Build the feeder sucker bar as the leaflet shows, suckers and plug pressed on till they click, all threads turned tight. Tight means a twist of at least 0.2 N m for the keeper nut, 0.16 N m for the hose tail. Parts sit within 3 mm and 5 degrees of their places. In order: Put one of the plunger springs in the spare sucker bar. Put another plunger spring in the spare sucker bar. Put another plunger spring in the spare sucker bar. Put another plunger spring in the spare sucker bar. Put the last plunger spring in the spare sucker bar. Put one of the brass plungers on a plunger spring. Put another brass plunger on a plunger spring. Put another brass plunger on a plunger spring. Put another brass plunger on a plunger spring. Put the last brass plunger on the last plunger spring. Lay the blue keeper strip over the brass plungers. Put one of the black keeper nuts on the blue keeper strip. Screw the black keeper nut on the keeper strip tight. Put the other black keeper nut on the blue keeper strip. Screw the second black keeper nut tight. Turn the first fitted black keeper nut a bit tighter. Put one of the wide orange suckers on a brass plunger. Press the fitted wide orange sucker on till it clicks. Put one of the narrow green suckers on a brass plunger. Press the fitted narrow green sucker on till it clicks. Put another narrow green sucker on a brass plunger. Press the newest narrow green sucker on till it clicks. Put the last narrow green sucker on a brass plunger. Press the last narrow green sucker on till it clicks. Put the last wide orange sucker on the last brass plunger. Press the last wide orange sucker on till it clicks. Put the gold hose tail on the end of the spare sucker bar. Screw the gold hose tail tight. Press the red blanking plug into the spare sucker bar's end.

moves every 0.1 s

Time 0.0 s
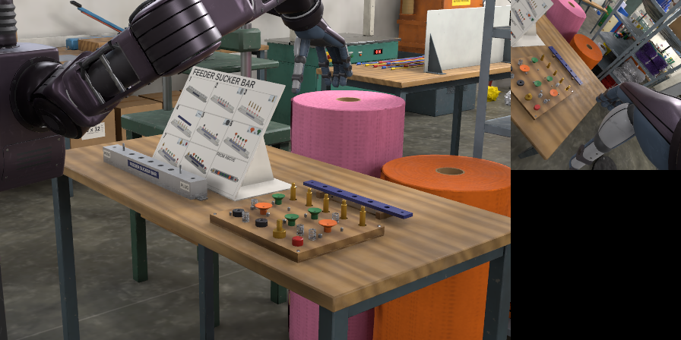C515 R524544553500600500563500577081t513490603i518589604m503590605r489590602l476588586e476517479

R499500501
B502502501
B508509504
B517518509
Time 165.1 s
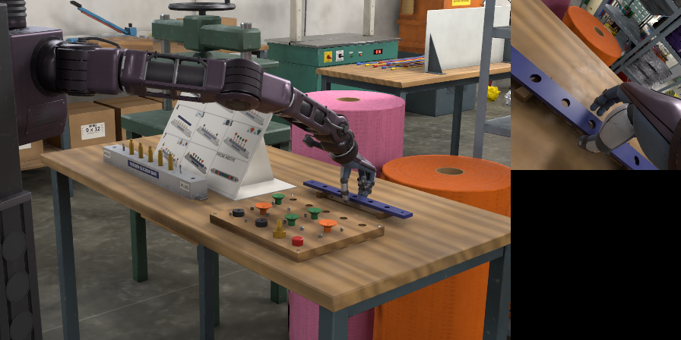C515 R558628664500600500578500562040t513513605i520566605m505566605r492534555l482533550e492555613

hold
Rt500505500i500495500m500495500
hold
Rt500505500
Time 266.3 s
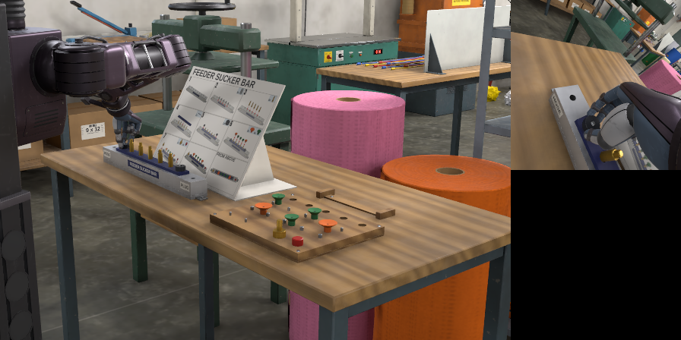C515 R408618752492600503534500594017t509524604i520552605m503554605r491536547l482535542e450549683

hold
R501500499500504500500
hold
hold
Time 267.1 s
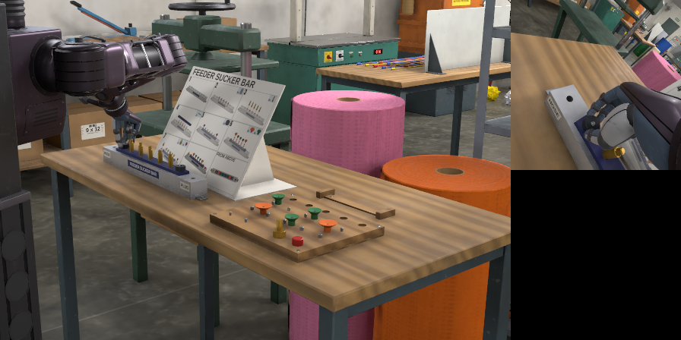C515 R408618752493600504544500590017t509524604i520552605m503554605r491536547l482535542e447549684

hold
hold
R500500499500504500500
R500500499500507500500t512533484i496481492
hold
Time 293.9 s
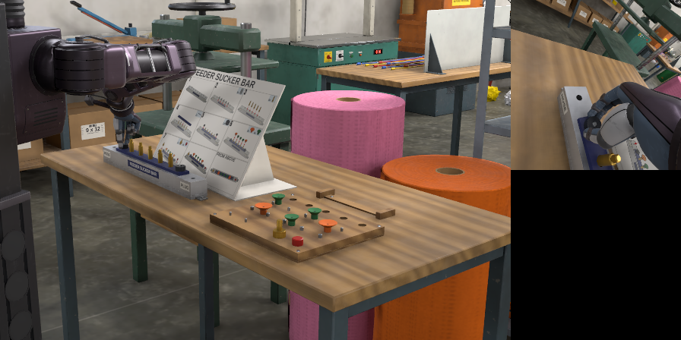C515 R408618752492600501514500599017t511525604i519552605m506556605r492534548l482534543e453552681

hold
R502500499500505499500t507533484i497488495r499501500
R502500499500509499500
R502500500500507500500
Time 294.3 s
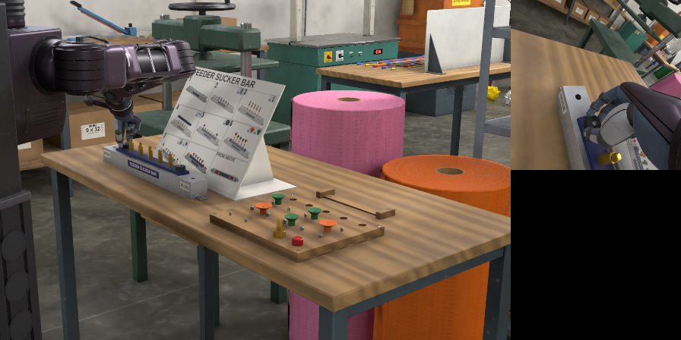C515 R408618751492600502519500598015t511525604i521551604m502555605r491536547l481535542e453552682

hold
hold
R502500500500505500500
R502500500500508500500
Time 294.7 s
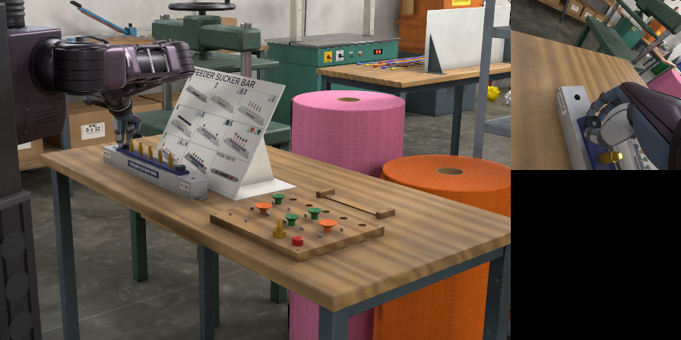C515 R408618751492600502523500597015t511525604i521551604m502556605r491536547l481535542e452553682

R502500500500507499500i497486495
hold
hold
hold
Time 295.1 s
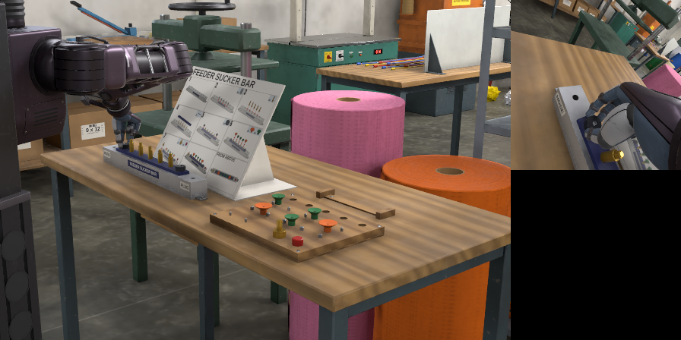C515 R408618751492600502528500596015t510525604i522550605m502556605r491536547l481535542e451553682

R502500500500505500500
R502500500500508500500
R502500500500507500500
Rt510532484i495486494m502481491
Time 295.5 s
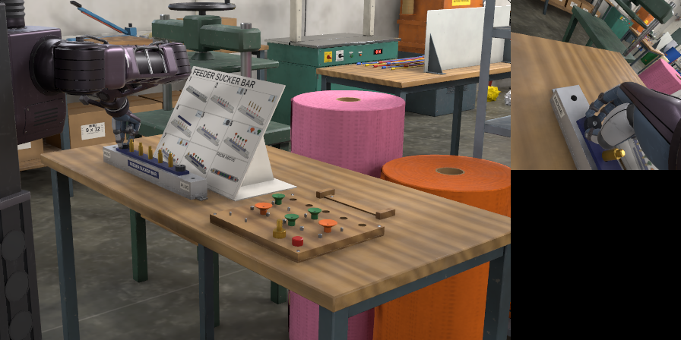C515 R408618751492600503534500594015t509525604i522550605m502556605r491536547l481535542e450553683

hold
hold
Rt512533484m504481491
Rt512536481i497484493m504479490
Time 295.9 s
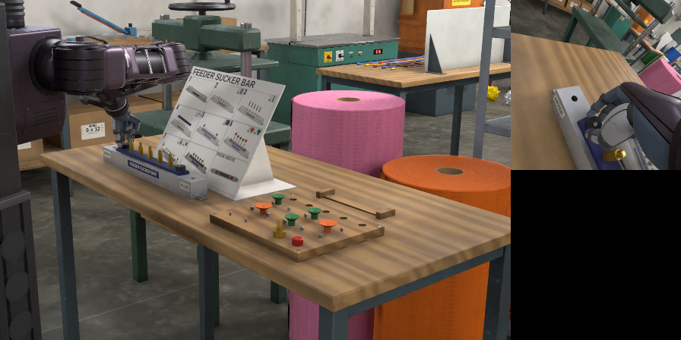C515 R407618752492600503534500594015t509525604i520550605m501556605r491536547l481535542e450553683

Rt512537480i497483492m503479489
R503500499t512537480
Ri497479491m496481490
hold
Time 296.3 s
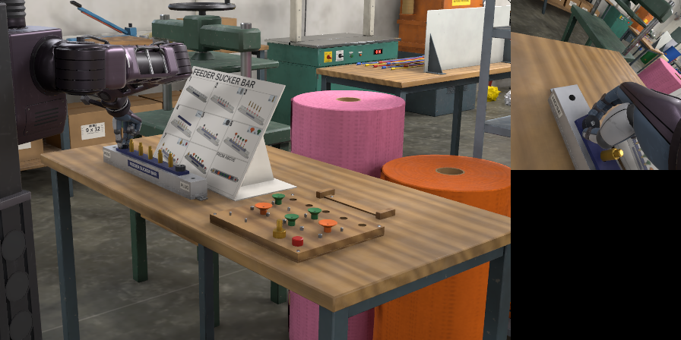C515 R408618752492600503535500594018t512524604i518554605m506555605r491536547l481535542e451553683

hold
hold
Rt507530487i503482494m505486494
Rt502511497i501494498m502496498
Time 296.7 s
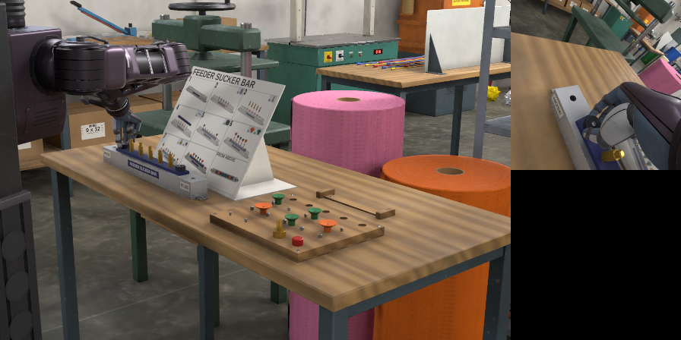C515 R408618752492600503534500594017t512524604i517554606m501553604r491536547l481535542e450553683

Rt499499500i499501500m499501500
Rt499497500i497503500m498503500
Rt499495500i498504500m498505500
Rt500492500i500507500m502509501r500500503l500499503
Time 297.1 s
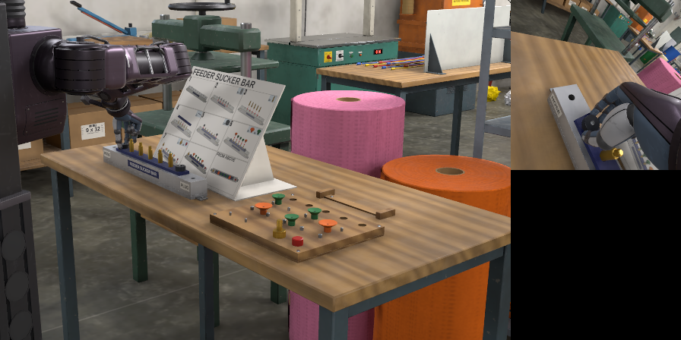C515 R409618752492600503535500594025t511520604i515559606m499557604r491536547l481535543e451553683

Rt501494500i503506500m504505501r500499503
Rt501497500i503502500r500498506l501498505
R498499499t501501500i503499500m504500501l500499502
R498495499i502498499r500500503l501498503
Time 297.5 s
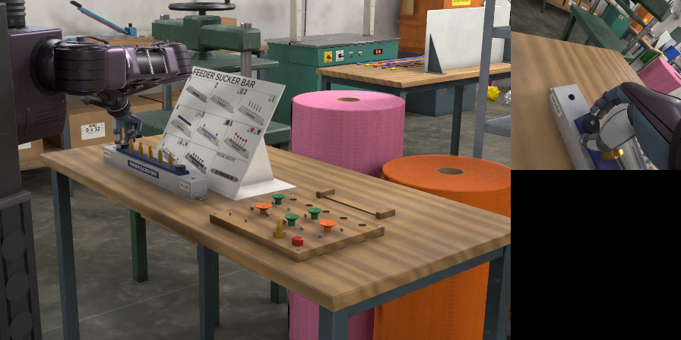C515 R409618751492600503535500594033t512516604i518562606m504561605r491534553l481533547e451553683

R499490499r500500502l501499502
R499488500i501500500m501500500
R499489500r500500502l500500501e501490500
R499493500l500500501
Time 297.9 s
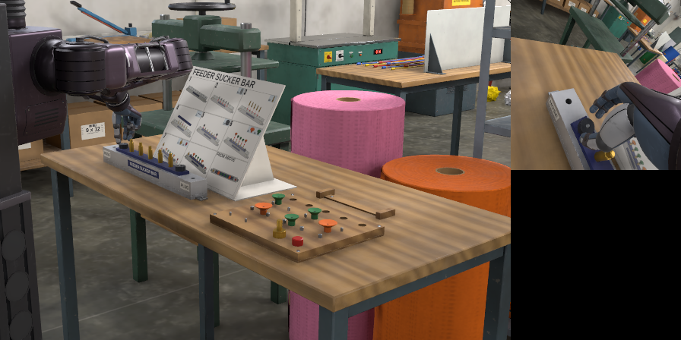C515 R409614751492600503535500594032t513517605i519562606m505561606r491534555l482532549e451551683

R499497499
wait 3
Rt500497501i500504501m500497498
Rt500489501i498513501m499485489
Rt500480500i496522500m499477474
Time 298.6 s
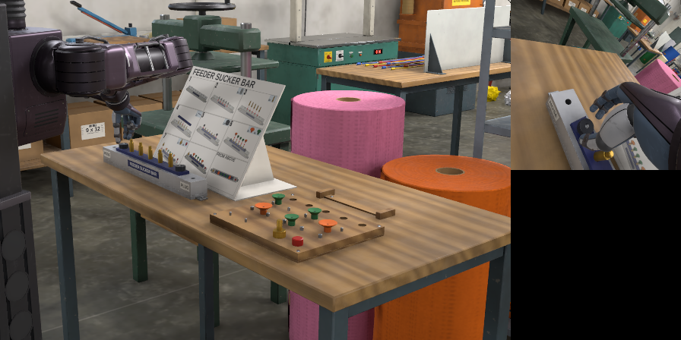C515 R409613751492600503535500594034t512515605i519564606m505559604r491534555l482532550e451550683

Rt500477498i495522497m500480466
Rt500482498i495514497m501490472
Ri497506498
Rm501499494
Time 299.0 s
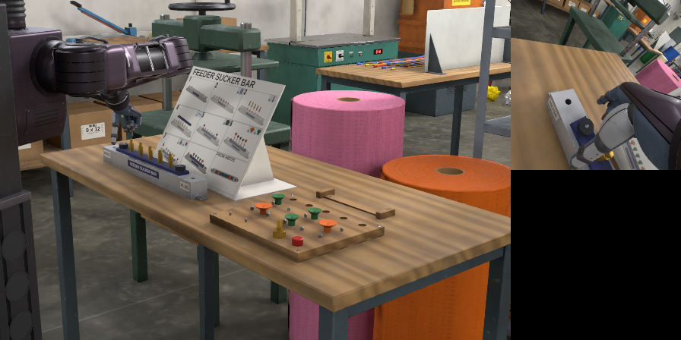C515 R409614751492600503535500594058t512491604i514586605m505537568r491534555l482532550e451550683

Rm500500496
R500498498t500506501i499495501
R505493493t501511499i500488497
R511487486t501515493i500489496m500500499
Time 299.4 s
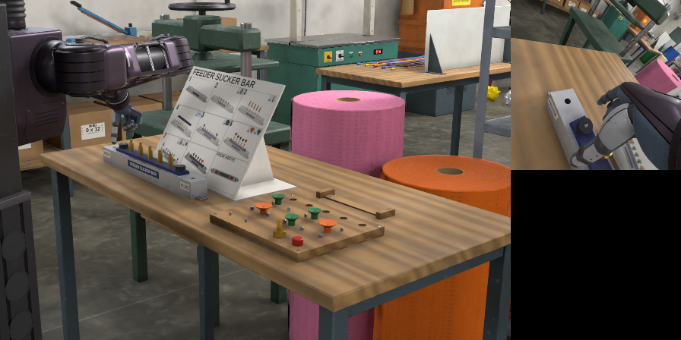C515 R409613751492600503535500594052t513495604i513582605m505537563r491534555l482532550e452549682

R521487473t500513488i500487487
R529491463t500509491i500493493
R535495456t500507500i501491498m500500499r500500499l500501499e540490468
R536498455t500500498i500498496r500499500l500501500e539491464
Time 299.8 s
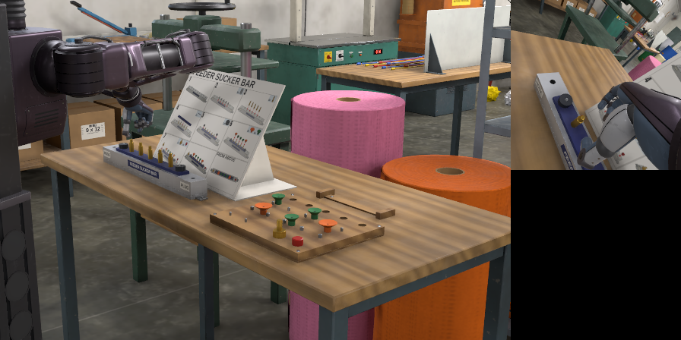C515 R420609738492600504535499594031t513509595i513569596m505536562r491534555l482532550e466546672

R536500455t500504498i500496498e538494460
R535501455t500514495i501488496m500500498r500500498l501500499e534498458
R535501455t500498498i500502498m500500501r501500500l501500501e532499454
R535501455t500496498m500500501e530498450
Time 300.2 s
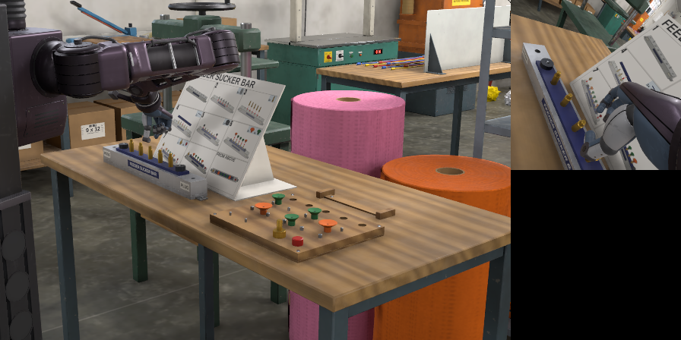C515 R435609720492600504535499594018t513518592i514561592m505536561r492534554l482533549e480544655

R535500456499501499500i499508499r500500501
R534500456498502499500
R535501456497503497500
R535500456497504495500
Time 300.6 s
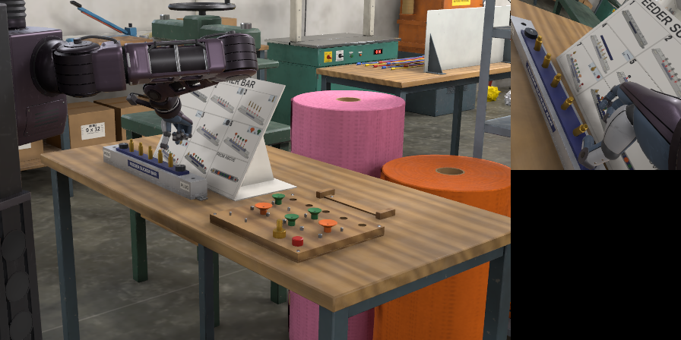C515 R450609702494600502537500593030t513510591i513569591m505536562r492534555l482533550e490544634

R534501457496506494500e509499450
R534501457496507493500e505499451
R534501457495507493500e502499450
R534501457495508493500
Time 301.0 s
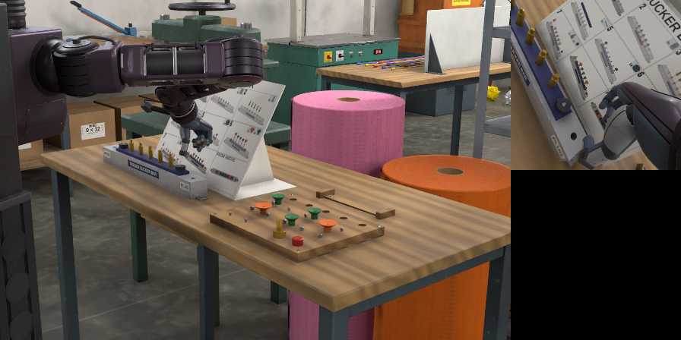C515 R464610684503600497545501589030t513510591i513569591m505536562r492534555l482533550e492544613

R534500457495508492500
R535500456495508492500
R534500457495508492500
R534501457495508492500
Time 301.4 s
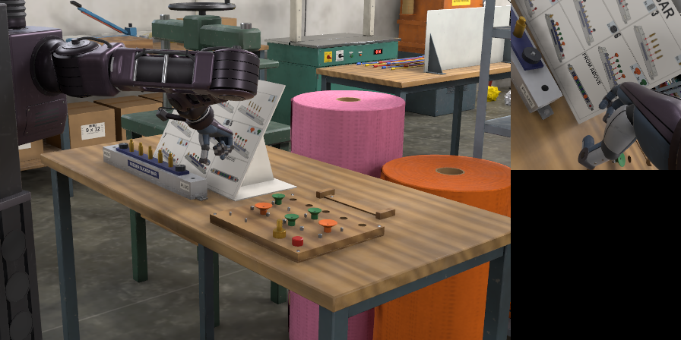C515 R479610666512599490555501583030t513510591i513569591m505536562r492534555l482533550e489547592

R534501458495507493500
R535501458496507493500
R536504457496506494500
R534508458497505495500
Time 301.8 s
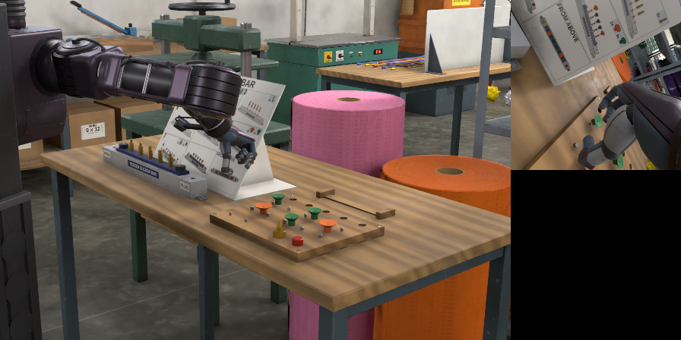C515 R493611649520597483563501578030t513510591i513569591m505536562r492534555l482533550e480552572

R532517461498504496500
R527525467499502498500
R518529478
R508526490
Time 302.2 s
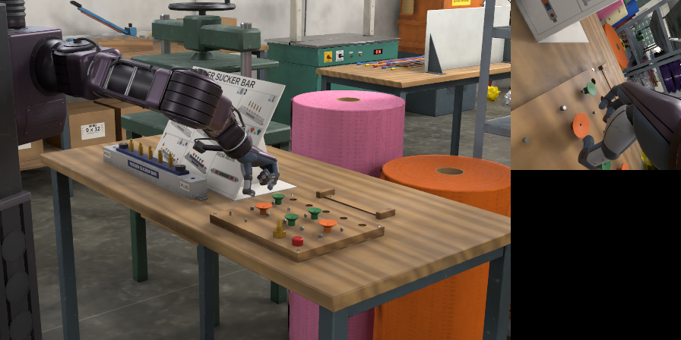C515 R504619635522596481565500576030t513510591i513569591m505536562r492534555l482533550e472553563

R502515498
hold
R499500501
hold
R499500501
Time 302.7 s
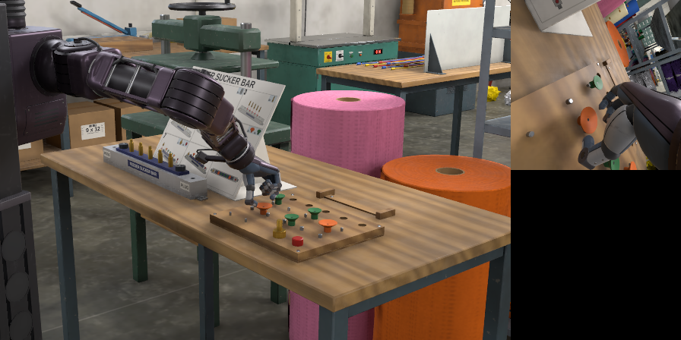C515 R505623634522596481565500576030t513510591i513569591m505536562r492534555l482533550e473553564

R500502501
R500506501
R499510501e505497505
R499512501e507496508
